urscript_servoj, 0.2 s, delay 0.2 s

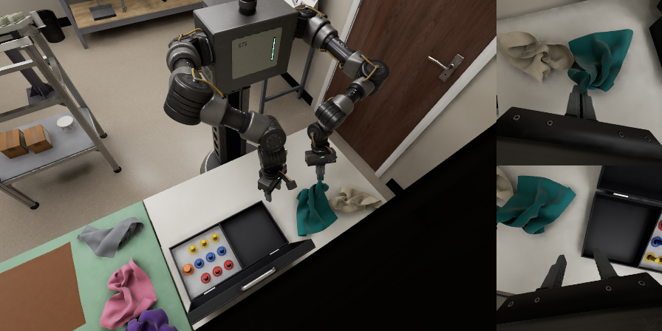R joints 111 21 -125 96 -54 9 139, 591 -179 1012, 16 8 -98, 42 -91 0, 51. L joints 85 12 -99 95 -71 -33 144, 598 58 941, 49 -7 -87, -39 -91 -14, 2. Torso joints 790. Base. Camera 896 -499 1835, -46 30 -84, 49 87 5
servoj([1.9405, 0.3704, -2.1837, 1.6734, -0.9453, 0.1608, 2.4330]) # right
rq_move(137) # right
servoj([1.4882, 0.2102, -1.7221, 1.6513, -1.2478, -0.5846, 2.5156]) # left
rq_move(251) # left
set_torso([0.790])
set_base([0.000, 0.000, 0.0000])

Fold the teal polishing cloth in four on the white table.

servoj([1.9404, 0.3695, -2.1836, 1.6733, -0.9456, 0.1603, 2.4337]) # right
servoj([1.5348, 0.3501, -1.6861, 1.8187, -1.2189, -0.4292, 2.3681]) # left
rq_move(255) # left
set_base([0.000, 0.000, 0.0001])
